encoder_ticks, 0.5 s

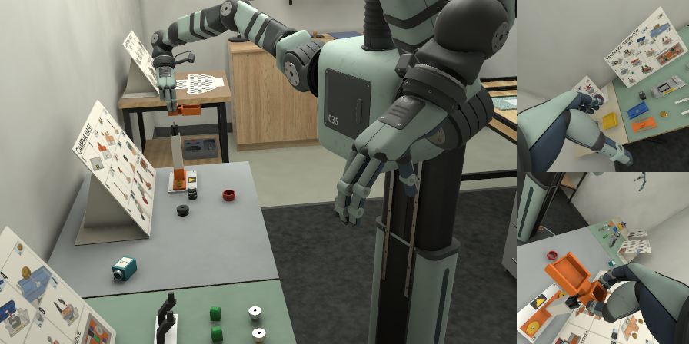R joints 166 66 -46 52 0 -91 -134, 273 -645 255, 1 1 -100, 36 93 1, 24, tips 13 21 104, 21 57 105, 6 57 105, -8 36 47. L joints 154 -10 -77 113 -73 -22 -13, 397 396 442, 0 0 -100, -100 0 0, 81, tips 13 10 103, 18 -89 104, 3 -89 105, -11 -90 102. Torso joints 820. Base. Camera 750 774 710, -43 -80 -42, -87 49 -3
3936,2800,1528,2642,2051,1007,523,24,13,21,104,21,57,105,6,57,105,-8,36,47,3804,1930,1167,3335,1223,1800,1899,81,13,10,103,18,-89,104,3,-89,105,-11,-90,102,820,0,0,2048

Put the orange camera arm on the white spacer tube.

3928,2805,1532,2643,2048,1014,524,9,18,57,87,17,38,99,5,38,97,-8,36,47,3804,1930,1166,3336,1223,1800,1899,81,13,10,103,18,-89,104,3,-89,105,-11,-90,102,820,0,0,2048
